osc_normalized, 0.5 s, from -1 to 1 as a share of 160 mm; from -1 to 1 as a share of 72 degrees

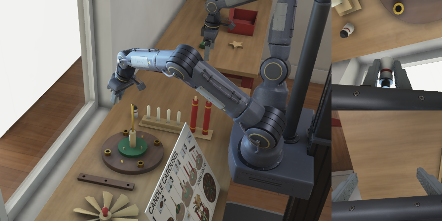R 360 -360 1012, 0 0 -100, 0 100 0, 110. L 661 10 922, 30 -13 -94, 37 93 -1, 25. Base. Camera 98 1337 1873, 21 -79 -57, -96 -29 4

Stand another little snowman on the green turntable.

[0.000, 0.002, 0.001, 0.000, 0.000, 0.000, -1.00, 0.006, 0.245, 0.080, 0.001, 0.000, -0.290, 1.00, 0.000, 0.000, 0.000]
